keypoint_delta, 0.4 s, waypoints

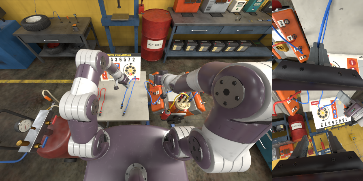R 119 489 420, -28 61 74, -96 -15 -24, 56. L -71 686 482, 36 93 7, -86 30 41, 6. Base. Head 0 57. Camera 1748, 0 84 54, 100 0 0

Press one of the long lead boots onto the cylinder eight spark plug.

R423518511440511484457502446 L493466485516487537504493537
